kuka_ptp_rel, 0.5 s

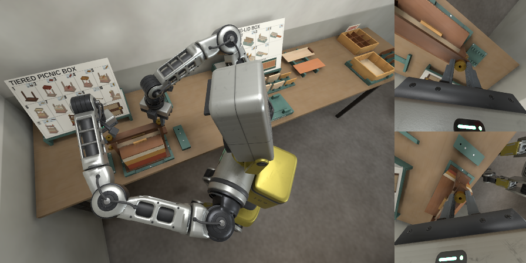R joints 137 13 -125 96 -44 71 144, 410 -37 273, 1 1 -100, -99 -10 -1, 25. L joints 100 19 -82 63 -86 105 -154, 543 120 273, 0 0 -100, 33 94 0, 25. Torso joints 419. Base. Camera 115 294 958, 17 -46 -87, -90 -44 6

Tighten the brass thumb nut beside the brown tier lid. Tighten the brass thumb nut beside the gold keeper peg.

R: PTP_REL {A1 -3.62, A2 2.13, A3 4.66, A4 -0.29, A5 -4.40, A6 3.20, A7 -20.39}
R: GRIP(35.8)
L: PTP_REL {A1 0.14, A2 0.00, A3 -0.30, A4 -0.06, A5 0.20, A6 -0.12, A7 21.62}
L: GRIP(36.4)
